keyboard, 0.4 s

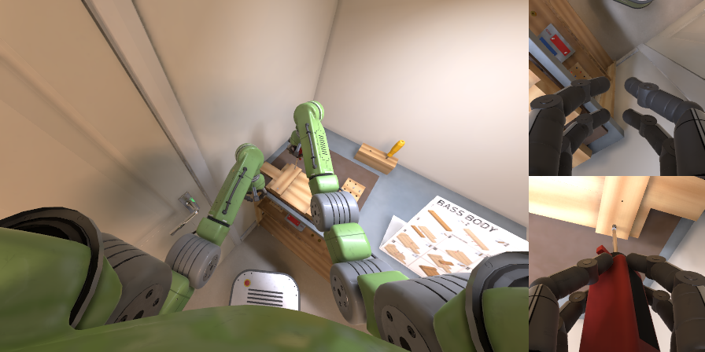R 158 607 533, 6 97 24, -93 -3 37, 10, tips 20 -11 143, 18 16 145, -18 25 146, -18 -21 145. L -45 674 346, 1 100 0, -98 1 -20, 13, tips 18 15 147, 18 -15 147, -18 -14 147, -18 14 147. Base. Camera 793, 0 84 55, 100 0 0

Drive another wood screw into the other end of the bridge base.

R> f11 s5 k1 x10
